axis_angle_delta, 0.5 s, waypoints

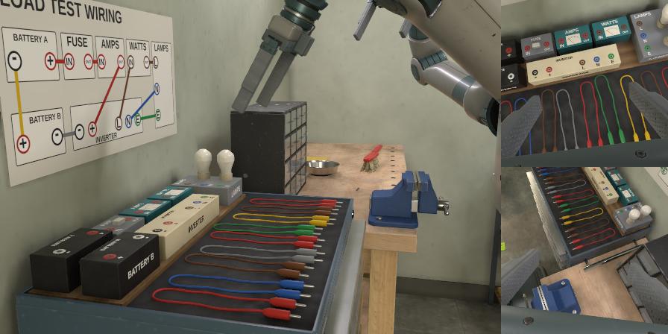R 391 -315 428, 33 56 -76, 86 -51 0, 128. L 613 174 277, 49 -4 -87, -7 -100 0, 126. Base. Camera 362 1097 344, 26 -94 -20, -96 -27 -1

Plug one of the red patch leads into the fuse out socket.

right position: 0.0 0.0 0.0; rotation: -1.00 0.02 0.07 0.1
left position: -3.8 0.9 -9.2; rotation: 0.09 1.00 0.00 25.0; gripper: 6.2
base: 0.0 0.0 0.0
